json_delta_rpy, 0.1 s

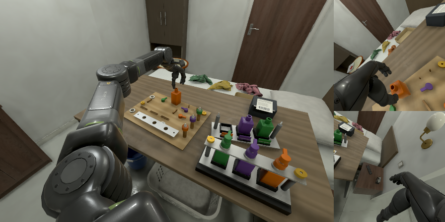R 364 -333 1191, 0 0 -100, 100 0 0, 96, tips 15 -12 123, 21 106 124, 4 106 125, -13 107 122, -28 104 102. L 548 646 1002, 0 -1 -100, -98 -22 0, 60, tips 15 -9 124, 23 -84 125, 6 -84 125, -10 -40 66, -22 -39 59. Base. Head 54 37. Camera 61 72 1397, 44 64 -62, 81 -59 -3

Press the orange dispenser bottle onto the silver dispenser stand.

{"left": {"position": {"x": -0.4, "y": 0.8, "z": 0.0}, "rotation": {"roll": -0.1, "pitch": 0.2, "yaw": -0.5}}}
